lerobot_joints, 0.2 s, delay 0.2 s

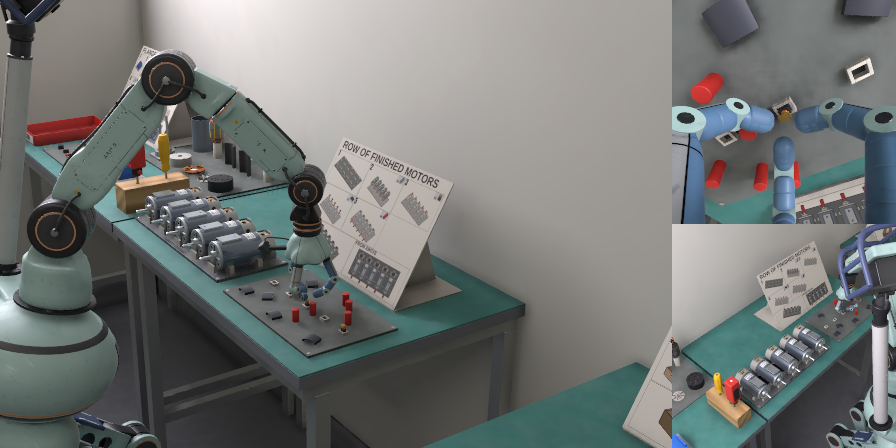R joints 31 23 104 9 44 -67, 396 -247 833, 0 1 -100, 87 50 1, 19, tips 0 -17 133, 16 9 132, -15 9 133. Torso joints 165. Base. Camera -571 -1835 1722, 51 78 -36, 84 -55 0
{"j1.pos": 31.2, "j2.pos": 22.6, "j3.pos": 103.7, "j4.pos": 8.8, "j5.pos": 44.4, "j6.pos": -66.9, "grip.pos": 14, "thumb_x.pos": 0.0, "thumb_y.pos": -17.4, "thumb_z.pos": 132.6, "index_x.pos": 15.5, "index_y.pos": 9.0, "index_z.pos": 132.3, "middle_x.pos": -15.4, "middle_y.pos": 8.8, "middle_z.pos": 132.8, "t1.pos": 164.6, "forward.pos": 0.0, "left.pos": 0.0, "turn_left.pos": 0.0}

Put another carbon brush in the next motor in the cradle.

{"j1.pos": 31.1, "j2.pos": 23.6, "j3.pos": 104.3, "j4.pos": 9.0, "j5.pos": 42.8, "j6.pos": -67.1, "grip.pos": 10, "thumb_x.pos": 0.0, "thumb_y.pos": -12.5, "thumb_z.pos": 132.6, "index_x.pos": 11.5, "index_y.pos": 6.9, "index_z.pos": 132.3, "middle_x.pos": -10.4, "middle_y.pos": 5.8, "middle_z.pos": 132.8, "t1.pos": 164.6, "forward.pos": 0.0, "left.pos": 0.0, "turn_left.pos": 0.0}
